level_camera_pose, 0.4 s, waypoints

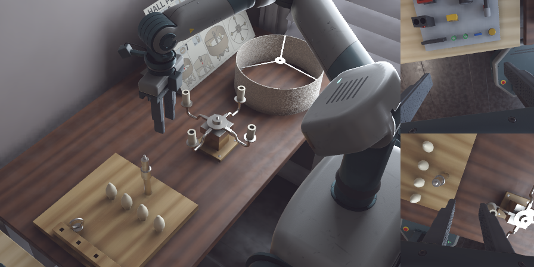R -83 895 918, 1 100 0, 44 -1 90, 42. L -323 769 314, 0 100 0, 61 0 79, 128. Base. Camera 1127, 0 71 70, 100 0 0
R479724480501600500544499590042 L419692329500600500561500579128 B500500500

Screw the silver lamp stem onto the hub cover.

R467729467500600500543500590042
